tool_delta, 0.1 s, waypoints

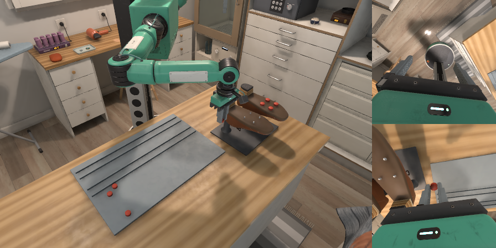R 143 614 744, -1 100 0, -72 0 -69, 19. L 233 426 1558, 0 100 0, -12 0 -99, 110. Base. Camera 797, 0 65 76, 100 0 0

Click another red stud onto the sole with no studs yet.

R519424487500500499491 L500500500500500500500 B500501500
